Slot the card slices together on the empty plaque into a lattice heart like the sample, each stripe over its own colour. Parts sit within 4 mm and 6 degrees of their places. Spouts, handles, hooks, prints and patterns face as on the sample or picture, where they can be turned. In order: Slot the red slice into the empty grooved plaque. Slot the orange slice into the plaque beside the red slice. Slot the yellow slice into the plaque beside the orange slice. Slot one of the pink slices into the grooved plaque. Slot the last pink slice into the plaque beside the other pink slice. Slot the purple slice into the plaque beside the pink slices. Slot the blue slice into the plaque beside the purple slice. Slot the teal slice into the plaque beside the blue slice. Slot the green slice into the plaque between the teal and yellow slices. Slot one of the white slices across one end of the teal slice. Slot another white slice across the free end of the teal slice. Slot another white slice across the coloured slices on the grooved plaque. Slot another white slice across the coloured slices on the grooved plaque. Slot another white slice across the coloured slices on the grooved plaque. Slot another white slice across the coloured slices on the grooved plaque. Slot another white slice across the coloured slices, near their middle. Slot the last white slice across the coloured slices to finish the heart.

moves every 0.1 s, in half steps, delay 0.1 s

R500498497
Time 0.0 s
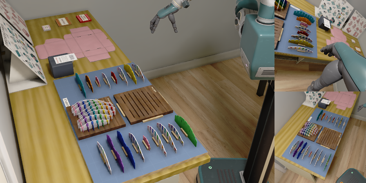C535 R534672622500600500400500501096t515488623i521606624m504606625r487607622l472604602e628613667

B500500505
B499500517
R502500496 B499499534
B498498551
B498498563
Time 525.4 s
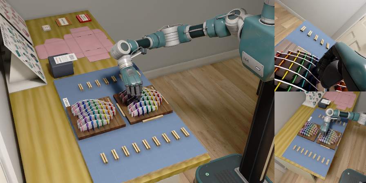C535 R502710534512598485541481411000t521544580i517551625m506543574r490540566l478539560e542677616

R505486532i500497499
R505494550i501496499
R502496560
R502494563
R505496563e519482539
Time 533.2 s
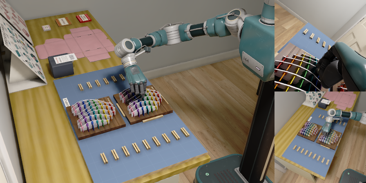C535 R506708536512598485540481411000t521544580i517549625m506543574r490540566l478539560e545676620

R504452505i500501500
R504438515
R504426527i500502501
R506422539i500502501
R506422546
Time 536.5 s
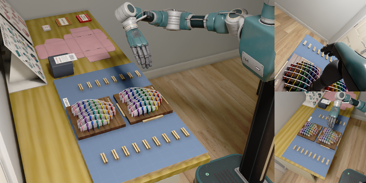C535 R508675554512598485541481411096t515488623i521606624m504606625r487607622l472605602e546662630

hold
hold
hold
hold
hold
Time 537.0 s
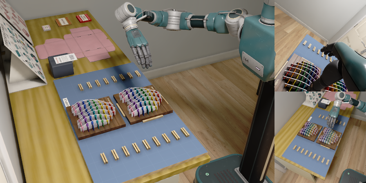C535 R508675554512598485541481411096t515487623i521606624m504606625r487607622l472605602e546662630

done
